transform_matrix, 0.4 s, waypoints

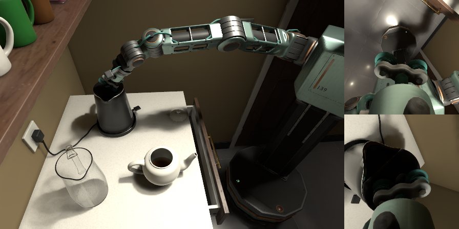R 695 -719 1144, 36 -53 -77, 36 -68 64, 40. L 379 -49 1410, 3 -8 -100, -46 -89 6, 40. Camera 1023 -141 1633, -55 -42 -72, -63 77 3
right matrix: 0.862 0.358 0.360 0.695 0.504 -0.681 -0.531 -0.719 0.055 0.639 -0.767 1.144; gripper: 0.040
left matrix: 0.890 -0.456 0.026 0.379 -0.453 -0.888 -0.076 -0.049 0.058 0.056 -0.997 1.410; gripper: 0.040

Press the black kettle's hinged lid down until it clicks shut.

right matrix: 0.859 0.361 0.365 0.698 0.510 -0.675 -0.533 -0.721 0.054 0.643 -0.764 1.132
left matrix: 0.890 -0.456 0.025 0.380 -0.453 -0.888 -0.076 -0.049 0.057 0.056 -0.997 1.410
